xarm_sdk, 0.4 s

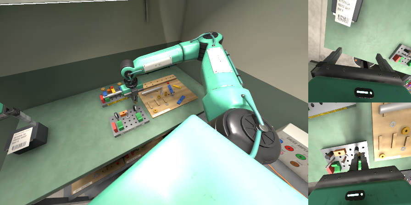R 521 -236 976, 0 -1 -100, -20 -98 1, 9. L 567 238 1093, 0 0 -100, 0 -100 0, 110. Base. Head -40 48. Camera 116 -51 1440, 51 -43 -75, -64 -77 0
right.set_servo_cartesian([521.5, -236.4, 976.0, 179.5, 0.0, -11.3])
right.set_gripper_position(67)
left.set_servo_cartesian([566.8, 237.8, 1092.7, -180.0, 0.1, 0.0])
left.set_gripper_position(850)
base.move(0.0, 0.0, 0.0)
head.move(-39.8, 48.3)

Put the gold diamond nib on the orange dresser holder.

right.set_servo_cartesian([535.0, -153.3, 963.0, 180.0, -0.1, -11.3])
right.set_gripper_position(1)
left.set_servo_cartesian([566.4, 238.5, 1093.0, -180.0, 0.0, 0.0])
base.move(-0.2, 0.1, 0.0)
